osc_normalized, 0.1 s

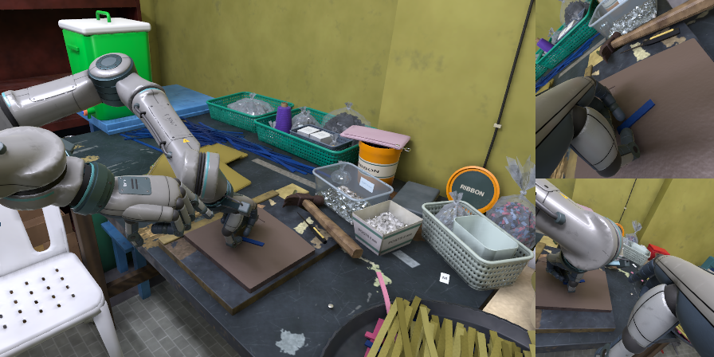R 477 -40 175, 21 32 -92, 95 15 27, 65, tips 15 -10 122, 16 103 119, 7 36 87, -9 31 79, -19 32 71. L 585 122 26, -1 -1 -100, -58 -81 2, 0, tips 18 -34 105, 18 -62 104, 6 -36 86, -9 -32 77, -19 -32 70. Camera 563 -543 511, 10 89 -45, 99 -10 2

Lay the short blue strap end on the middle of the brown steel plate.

[0.000, 0.000, 0.000, 0.000, 0.000, 0.000, -0.40, 0.000, 0.000, 0.000, 0.000, 0.000, 0.000, 0.000, 0.000, 0.000, 0.000, 0.000, 0.000, 0.000, 0.000, 0.000, 0.000, 0.000, 0.003, 0.000, 0.000, 0.000, 0.86, 0.000, 0.000, 0.000, -0.004, -0.009, -0.001, 0.000, 0.000, 0.000, 0.000, 0.000, 0.000, 0.000, 0.000, 0.000]
